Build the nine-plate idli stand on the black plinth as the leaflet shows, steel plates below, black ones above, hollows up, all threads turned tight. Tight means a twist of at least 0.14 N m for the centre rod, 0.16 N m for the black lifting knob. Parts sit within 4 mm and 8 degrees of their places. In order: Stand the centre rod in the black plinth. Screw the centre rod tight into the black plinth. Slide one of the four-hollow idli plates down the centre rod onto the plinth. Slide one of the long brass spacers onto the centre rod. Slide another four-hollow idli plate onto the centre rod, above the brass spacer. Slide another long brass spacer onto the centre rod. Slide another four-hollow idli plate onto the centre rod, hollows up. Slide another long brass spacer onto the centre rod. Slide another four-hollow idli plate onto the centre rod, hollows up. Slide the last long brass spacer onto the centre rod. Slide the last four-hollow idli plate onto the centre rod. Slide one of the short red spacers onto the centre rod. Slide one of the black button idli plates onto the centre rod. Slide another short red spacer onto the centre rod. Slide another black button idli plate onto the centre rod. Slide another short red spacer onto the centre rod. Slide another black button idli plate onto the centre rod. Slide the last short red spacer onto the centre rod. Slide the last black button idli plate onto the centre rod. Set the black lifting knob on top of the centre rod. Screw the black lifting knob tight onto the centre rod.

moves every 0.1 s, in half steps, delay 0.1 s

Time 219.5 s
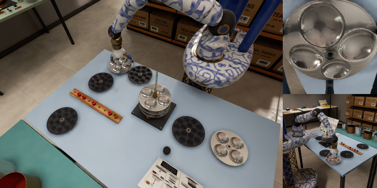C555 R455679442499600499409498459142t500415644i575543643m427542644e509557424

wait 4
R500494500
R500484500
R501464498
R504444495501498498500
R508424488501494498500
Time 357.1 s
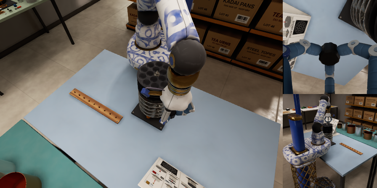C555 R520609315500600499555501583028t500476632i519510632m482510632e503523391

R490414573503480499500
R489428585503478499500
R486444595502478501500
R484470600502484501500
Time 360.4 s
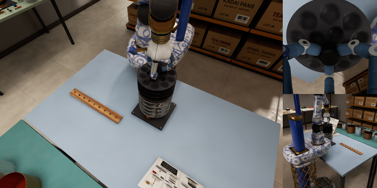C555 R511605354500600500536500593028t500476631i519510632m482509632e503508426

Ri495496498
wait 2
R502500501500514500500t500505498i494496497m505498498
R502500501500534500500t500506497i492495495m507496496
R502500501500564500500i491495495
R502500501499592502500t500507497i491494495m507496496
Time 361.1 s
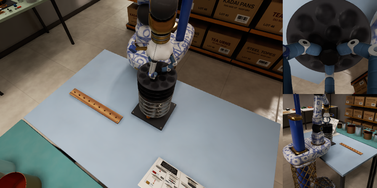C555 R511605353500600500559500581027t500476631i519509632m482509631e503508426

R502500501499606502500m507496496
R502500501500608500500
R502500501500608500500
R502500501502608501500
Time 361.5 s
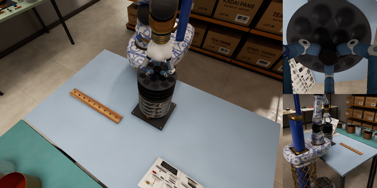C555 R511605353500600499597500525027t500476632i519509632m482509631e503508427

R501500503502608501500
R501500503500608500500
R501500503500608500500
R503500503502606501500
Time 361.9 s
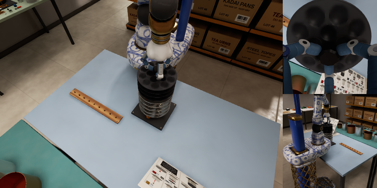C555 R511605353500600500586500448027t500476632i519509632m481509632e503508426

R504500501502606501500
R504500501500608500500
R503500503499608502500
R504500501501608503500
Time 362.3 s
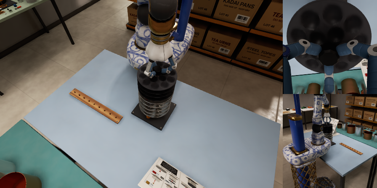C555 R511605353500600500513500401027t500476632i518509632m481509632e503508426

R504500501500608500500
R504500501500606500500
R504500501500606500500
R504500501500608500500
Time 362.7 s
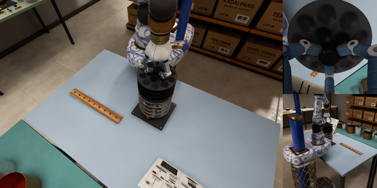C555 R510605353500600500446500416027t500477632i518510632m481510632e503508426

R504500501499608502500
R504500499501608503500
R504500499500608500500
R503500499500606500500
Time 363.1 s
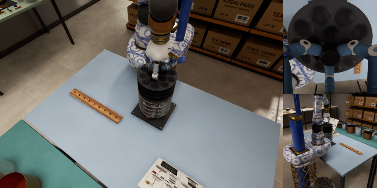C555 R510605353500600500402500479027t500477632i518510632m481510632e503508426

R502500501499608502500
R502500501499608502500
R502500501500608500500
R503500499500604500500
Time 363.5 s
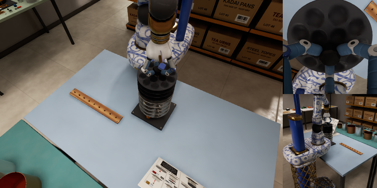C555 R511605354500600500423500564027t500477632i519510632m482510632e504508427

R503500499502584501500
R502500501502562501500
R502500501500534500500
hold
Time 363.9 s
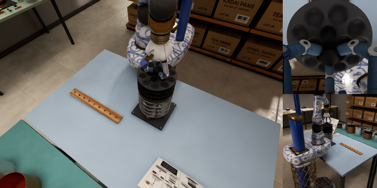C555 R511605354500600500460500591027t500477632i519510632m482510632e504508426

hold
R503500499500494500500t500505497i493496496m505496497
R503500499500486500500t500502499i497498499m502499499
R503500499500474500500t500499500i501500500m500501500
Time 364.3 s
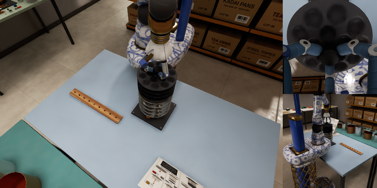C555 R511605354500600500459500591027t500477632i519510632m482510632e504508427

R503500499500460500500t500498500i501500500m499501500
R503500499500430500500t500498500i501500500m498501500
R501500498500404500500t500497500i501500500m498501500
R501500498500392500500t500497500i502500499m497502500
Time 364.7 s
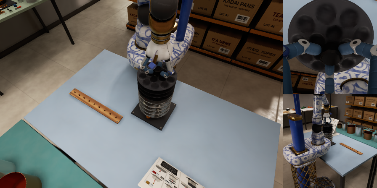C555 R511605354500600500426500568032t500475632i522513633m480511632e504508427

R500500500501390498500t500498500i502499499
R500500500501390498500m499501500
R500500500501390498500i501501500m498501500
R500500500498388499500
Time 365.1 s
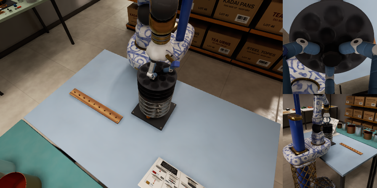C555 R511606353500600500400500493037t500472632i524512632m478512632e504508426

R498500499498390499500m499501500
R497498501501390498500t500500501
R500498500501390498500
R500500500500390500500
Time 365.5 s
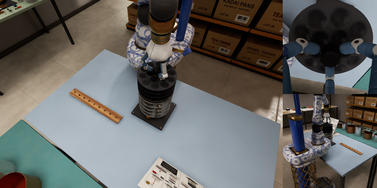C555 R511605353500600500437500422038t500472632i524513632m476513632e503508426

R500500500500390500500i500501500
R500500500501390498500
R500500500501390498500
R500500500500390500500
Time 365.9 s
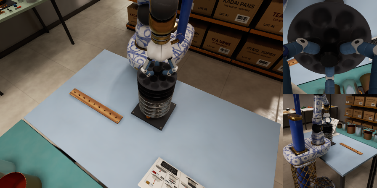C555 R511606353500600500514500401039t500472633i524514632m476514632e503508426

R500500500500390500500
R500500500501390498500
R500500500501390498500
R500498500498390499500
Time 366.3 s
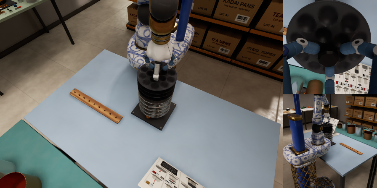C555 R511606353500600500581500442039t500472633i524514632m476514632e503508426

R500498500498390499500
R499500502500390500500
R500500500500390500500
R500500500501390498500
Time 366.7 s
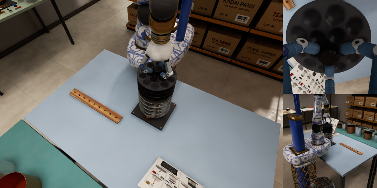C555 R511606353500600500598500520039t500472633i524514632m476514632e503508426

R500500500501390498500
R500500500500390500500
R500500500498394499500
R500500500499412497500
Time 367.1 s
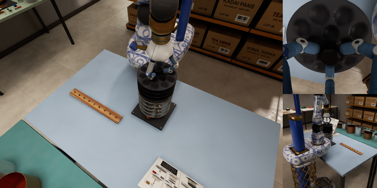C555 R511606353500600500544500590039t500472633i524514632m476514632e502508426

R499498502501438498500
R500498500500466500500
R500500500
hold
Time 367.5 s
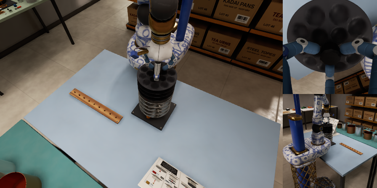C555 R511605353500600500516500599039t500472633i524514632m476514632e502508426

hold
R498498499500504500500t500503500i498499500m502499500
R498498499500508500500t500505500i496498500m504498500
R498500499500510500500t500505500
